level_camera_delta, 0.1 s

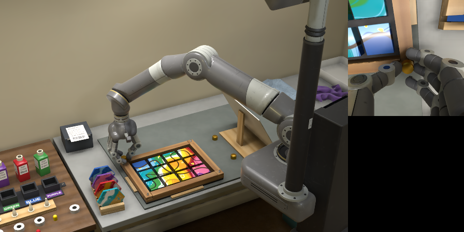R -212 1296 1798, 0 100 0, -96 0 -29, 19, tips 0 -19 174, 30 8 175, 0 23 179, -30 10 175. Base. Camera 1363, 0 52 85, 100 1 0

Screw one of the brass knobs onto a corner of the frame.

R499499498500552501485t500514494i500500500m500484495r500500500 B500500500
